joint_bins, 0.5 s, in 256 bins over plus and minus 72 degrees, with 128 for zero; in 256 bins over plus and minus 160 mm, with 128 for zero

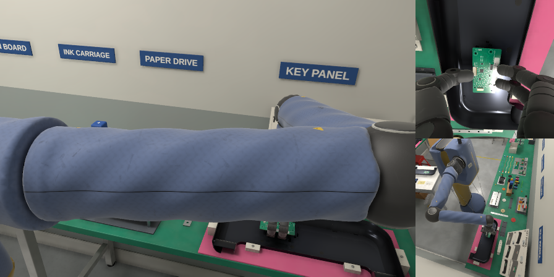R joints 114 78 -125 104 -77 1 -70, 609 -648 32, 0 -1 -100, -100 -8 0, 42, tips 0 -32 158, 15 32 160, -15 32 160. Torso joints 647. Base. Camera -143 -681 680, 84 29 -45, 33 -94 2

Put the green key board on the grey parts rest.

128 127 129 131 127 128 131 46 128 128 128 128 128 128 128 128 128 128 128 128 128
